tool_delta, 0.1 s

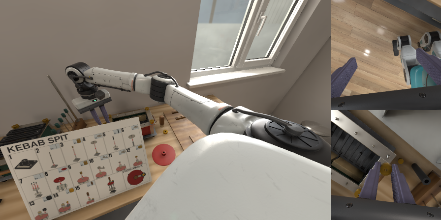R -303 393 392, 0 100 0, -66 0 -75, 23. L -312 196 -197, 0 100 0, 61 0 79, 128. Base. Head -52 38. Camera 560, 0 61 79, 100 0 0

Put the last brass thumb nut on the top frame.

R499501503499500499477 L500500500 B500500500
